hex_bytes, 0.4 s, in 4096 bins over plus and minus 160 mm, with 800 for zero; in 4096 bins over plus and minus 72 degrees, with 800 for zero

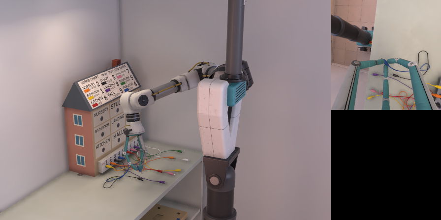R -119 906 1849, 11 96 -26, -62 27 73, 8, tips 0 -11 198, 10 5 199, -8 5 199. Base. Camera 1011, 0 33 94, 100 1 0

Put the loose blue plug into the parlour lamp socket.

5D091A62B71B7944A2FFF8007F380180280F801800800800800800800
